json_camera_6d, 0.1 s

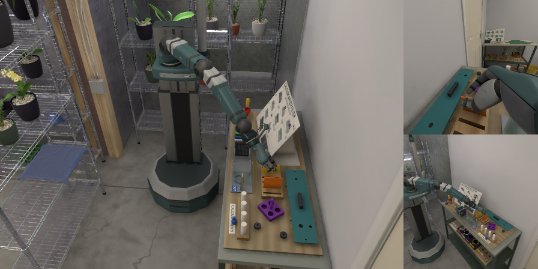R 338 151 1518, 71 61 36, -13 61 -78, 6, tips 15 32 124, 16 61 125, 6 44 74. Base. Camera 1236, -3 -77 -63
{"arm": {"position": [0.338, 0.151, 1.518], "rotation": [0.693, -0.503, -0.516, -0.134, 0.613, -0.778], "gripper": 0.006, "thumb": [0.015, 0.032, 0.124], "index": [0.016, 0.061, 0.125], "middle": [0.006, 0.044, 0.074]}, "base": [0.000, 0.000, 0.000]}

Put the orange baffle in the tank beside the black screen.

{"arm": {"position": [0.338, 0.153, 1.518], "rotation": [0.694, -0.501, -0.517, -0.135, 0.615, -0.777], "gripper": 0.005, "thumb": [0.015, 0.031, 0.125], "index": [0.016, 0.061, 0.125], "middle": [0.006, 0.044, 0.074]}, "base": [0.030, 0.000, 0.000]}
